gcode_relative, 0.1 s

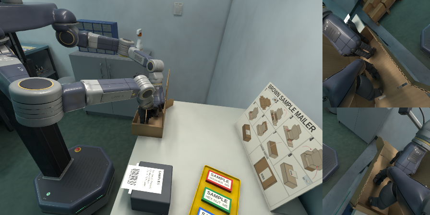R 525 -75 832, -1 -19 -98, 8 98 -19, 41, tips 16 17 124, 24 73 126, 6 73 125, -10 40 66, -21 39 59. L 570 49 818, 16 23 -96, -2 97 23, 29, tips 15 -21 125, 22 -59 122, 6 -71 123, -10 -40 66, -22 -39 60. Base. Camera 625 -649 1319, -3 83 -56, 99 8 6

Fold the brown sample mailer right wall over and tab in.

T1 G91 G1 X-0.6 Y-1.9 Z11.5 A0.6 B0.0 C0.1 S38.0
T2 G91 G1 X-0.2 Y0.4 Z0.1 A0.0 B0.0 C0.0 S51.5
T2 M100 (index) 0.0 -2.7 -0.8
